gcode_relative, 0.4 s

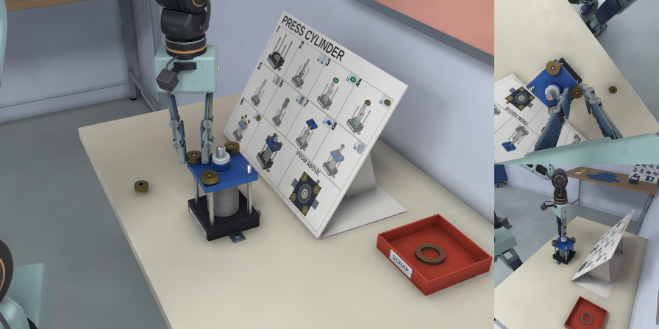R 350 327 939, 0 0 -100, -97 24 0, 26. Base. Camera 256 -566 1474, 17 83 -54, 98 -21 -1

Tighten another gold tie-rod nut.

G91 G1 X-0.9 Y0.6 Z-0.1 A0.0 B0.0 C-0.2 S41.4
